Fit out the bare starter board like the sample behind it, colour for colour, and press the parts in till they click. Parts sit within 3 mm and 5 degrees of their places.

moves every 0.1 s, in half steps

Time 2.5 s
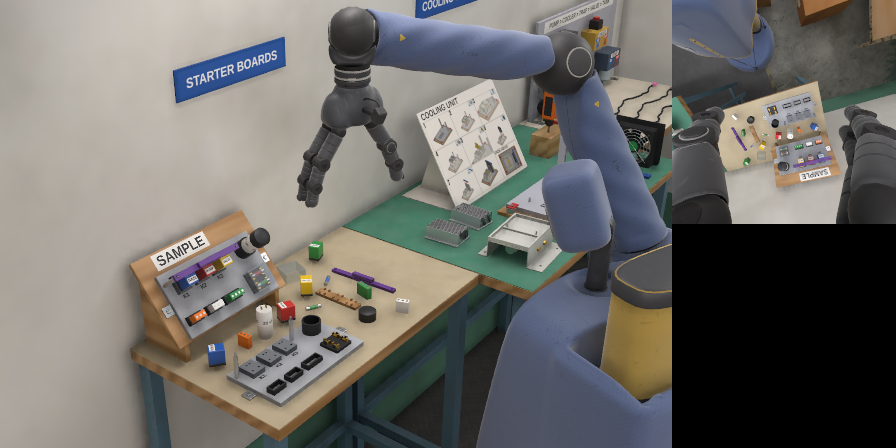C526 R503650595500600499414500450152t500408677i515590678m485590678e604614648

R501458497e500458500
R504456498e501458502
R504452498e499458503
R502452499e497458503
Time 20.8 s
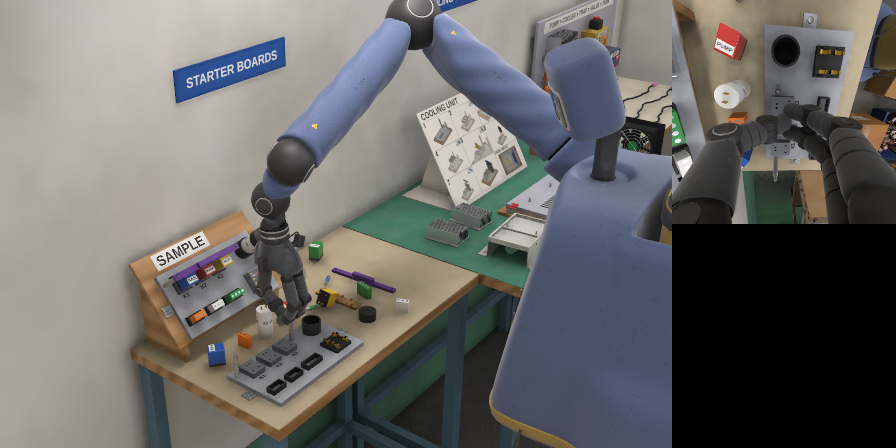C526 R467745632506600497577494436000t500494671i515510675m485509674e539605700

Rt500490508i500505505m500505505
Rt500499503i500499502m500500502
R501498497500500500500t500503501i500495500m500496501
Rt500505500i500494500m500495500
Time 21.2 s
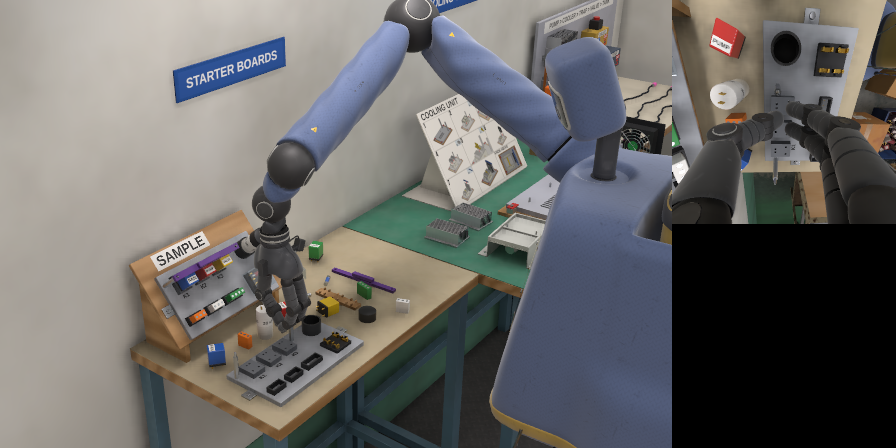C526 R467746632505600497577494436000t500489677i515511678m485512678e538607700

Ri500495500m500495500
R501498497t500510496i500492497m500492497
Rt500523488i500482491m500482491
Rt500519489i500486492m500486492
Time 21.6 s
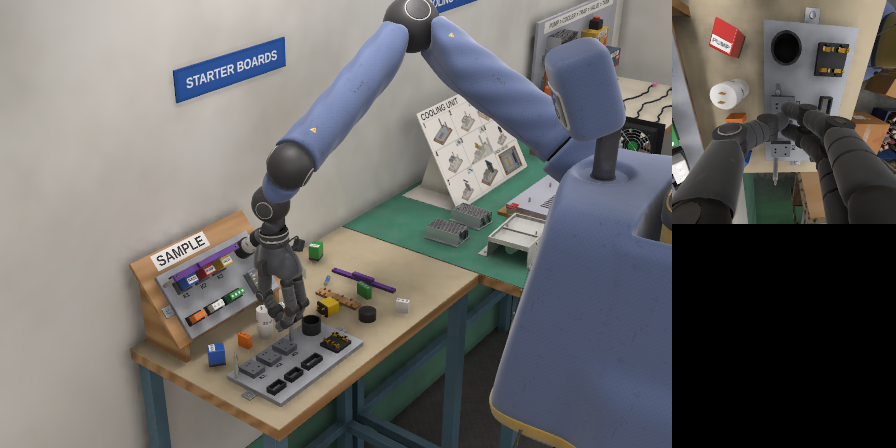C526 R467746632505600497577494436000t500496675i515505677m485505676e538607700

R501496497t500496498i500506499m500506499
Rt500469502i500523501m500524502
Rt500461503i500531502m500531503
Rt500465502i500534502m500533502
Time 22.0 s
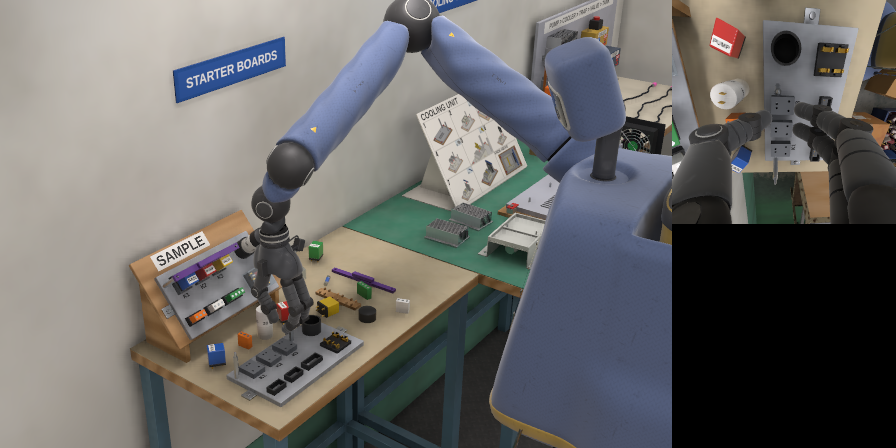C526 R467746632505600497577494436039t500466677i515528678m485528678e538607700

Rt500482500
Rt500493500i500511500
hold
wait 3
R500498500
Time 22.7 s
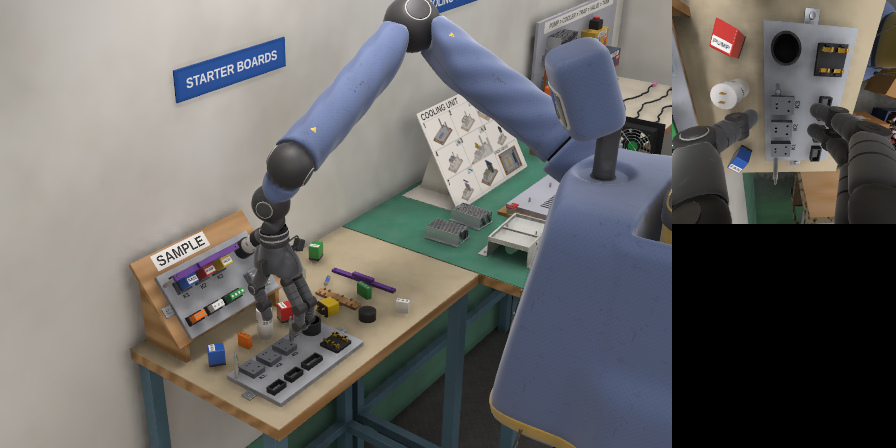C526 R467746632505600497577494436067t500454677i515543678m485544678e538607700

hold
hold
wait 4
R501482497t500505500i500495500m500495500
R504464498
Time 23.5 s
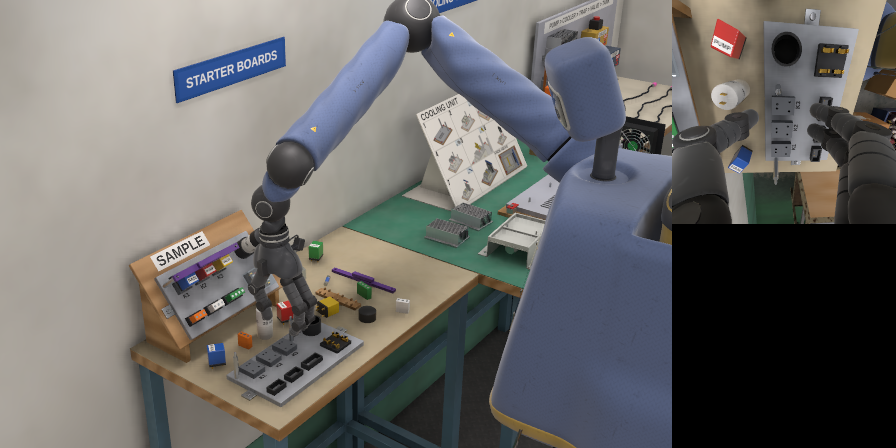C526 R467745632505600497577494436065t500455677i515543678m485544678e538606700

R509452507499502503500t500505500i500495500m500495500
R516452517497502508500t500505500i500495500m500495500
R529462538493506514500t500501500i500499500m500499500
R541478556488508518500t500509498i500493499m500493499e580492603
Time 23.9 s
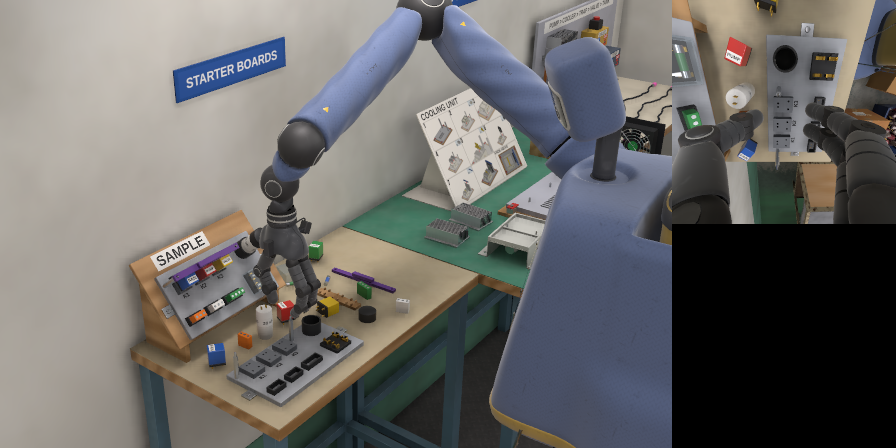C526 R470736636500600495575497435054t500461677i515537678m485538678e547602708

R551490570485510521500t500502500i500498500m500497500e598494615
R555496572483510522500t500509499i500493499m500493499e605506621
R556500570483510522500t500498501i500501500m500500501e608526626
R553504569483510522500m500501500e609542625
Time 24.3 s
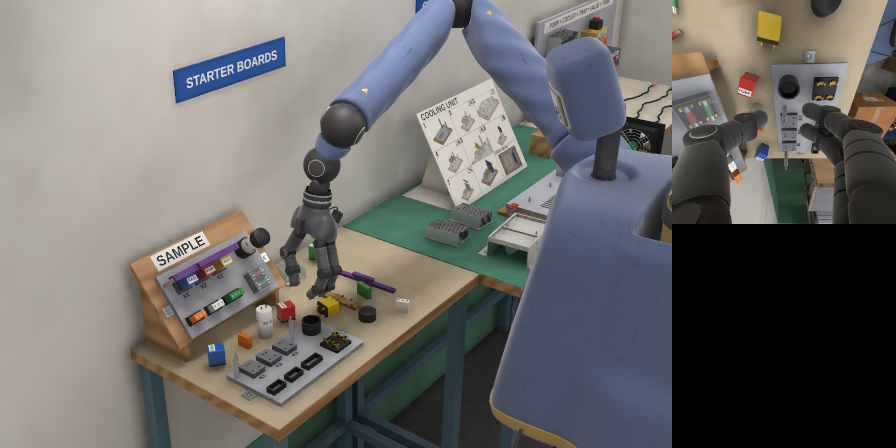C526 R480735651483597484571501429043t500467676i515532678m485533678e568602732

R550508568483510520500e613550619
R550510568481508521500e621556612
R548512567481508521500e624544593
R550516566483510520500e626528573
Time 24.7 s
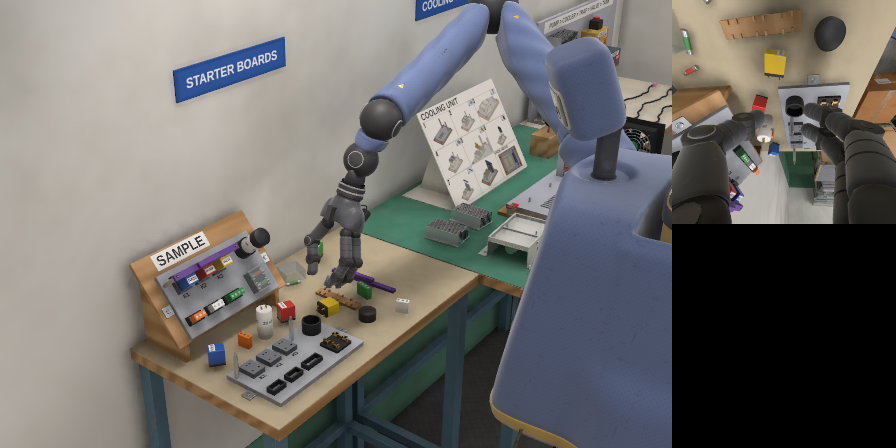C526 R490737666467591473566501425049t500463677i515535678m485535678e592611755

R545522561483510520500e616540564
R538530553484508518500
R522544536486504513500e572600572
R505554517492502508500e533618562
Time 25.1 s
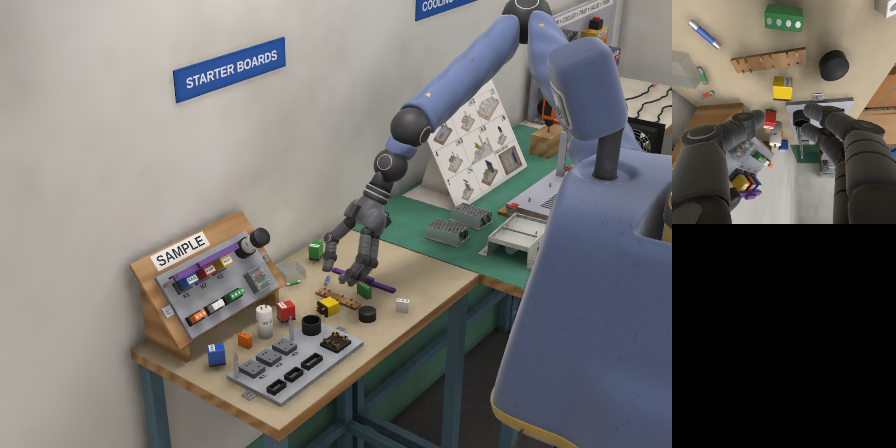C526 R497743677455582465561500421049t500463677i515535678m485535678e612623768

R494550502497502503500e504594540
R493536494
R496516491
R500504494
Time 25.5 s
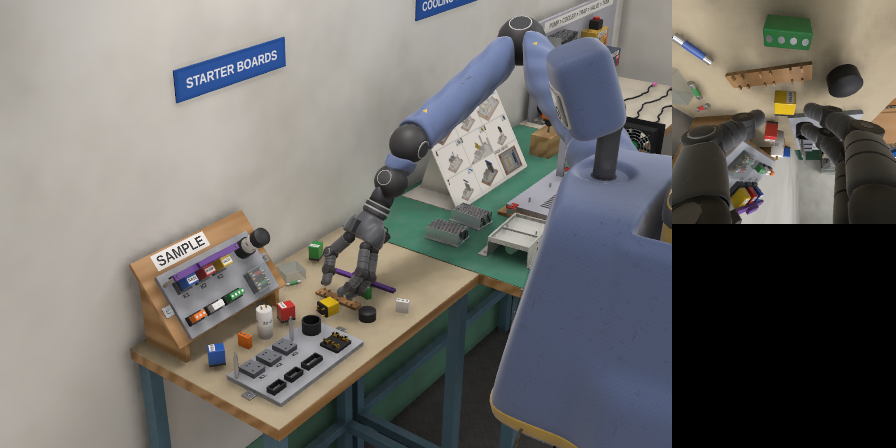C526 R496752677453581464560500420049t500463677i515535678m485535678e611636773

hold
hold
hold
hold
hold
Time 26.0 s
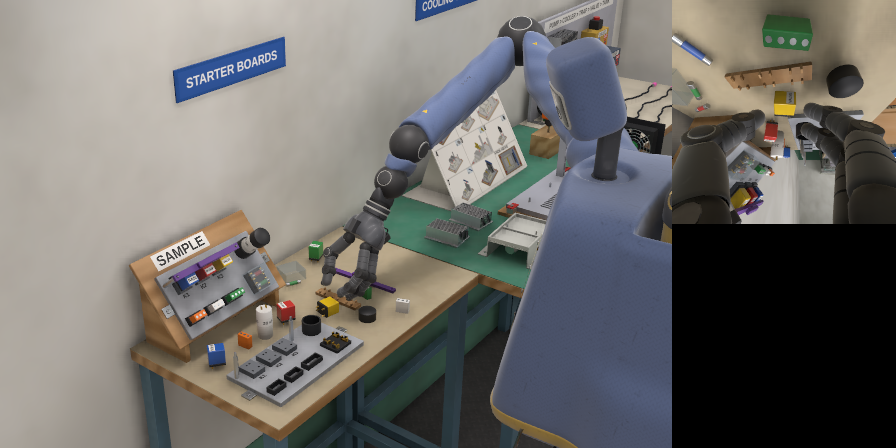C526 R496752677453581465560500420049t500463677i515535678m485535678e611636773

R492510492500498500500
R486524487
R480534484500498500500
R480534483
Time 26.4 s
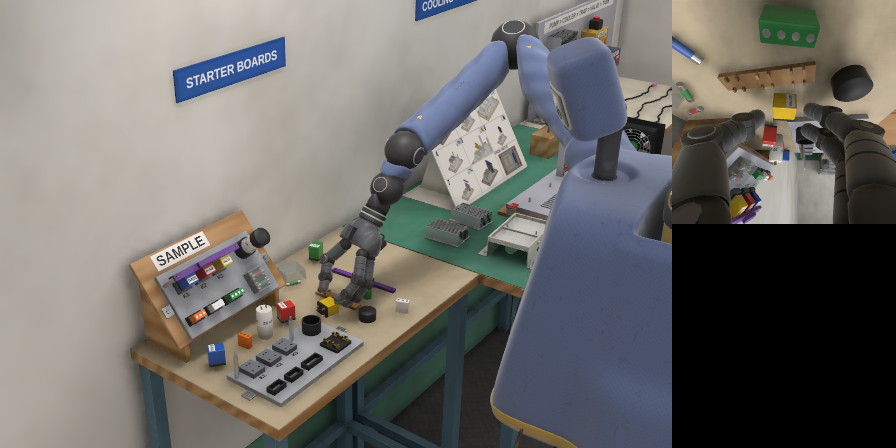C526 R494757676454581464561500421049t500463677i515535678m485535678e606639773

R482528484e469518498
R487522486
R494510492
Rt500504500i500497501m500496500
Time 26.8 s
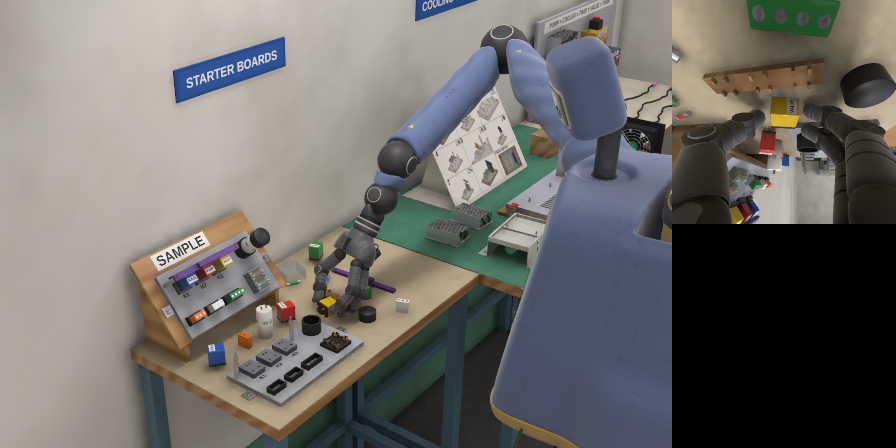C526 R491761673454581463562499421048t500463677i515534677m485535678e601641772

Rt500505500
R497504499t500505500i500497501m500495500
Rt500505500i500497501m500496500
Rt500505500m500496500
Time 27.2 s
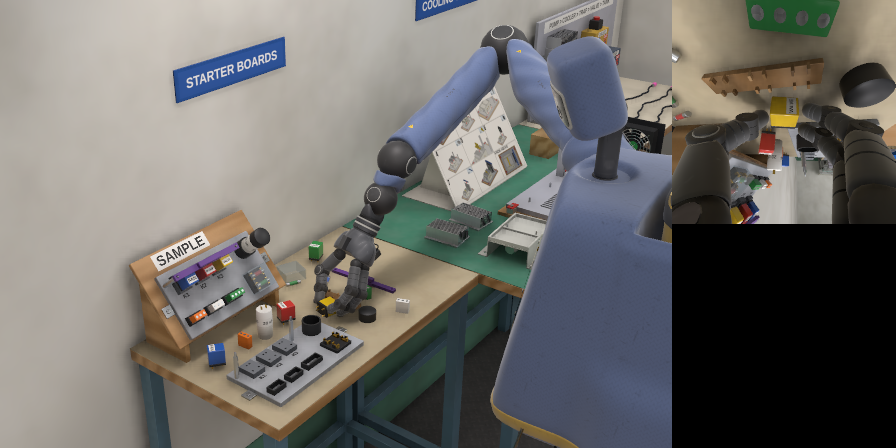C526 R491761673454581463562499421040t500469677i515533677m485530678e601641772

Rt500505500m500496500
Rt500505500m500496500
Rt500505500m500496500
Rt500499500i500496501m500501500
